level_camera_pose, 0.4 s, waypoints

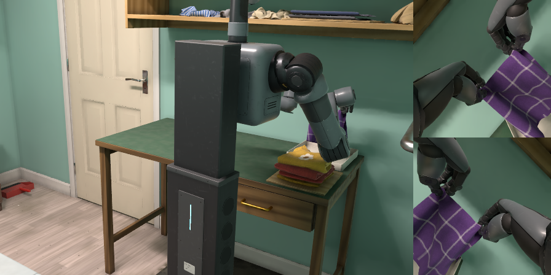R 626 400 1789, 29 82 50, 25 -57 78, 0, tips 16 46 121, 24 57 125, 6 54 124, -13 50 121. L 510 403 1856, 28 82 51, -65 55 -52, 0, tips 17 -44 121, 24 -57 124, 6 -57 125, -13 -52 121. Base. Camera 637, 1 29 96, 100 -3 0
R656600697529582550525443578000t500500500i500500500m500500500r500500500 L628601714528582551435555448000t500500500i500500500m500500500r500500500 B500500500

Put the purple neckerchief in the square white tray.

R669612717535581546536443574000t504522489i499482492m500493496 L642612738535582546429555457000t505478489i499516493m500509495
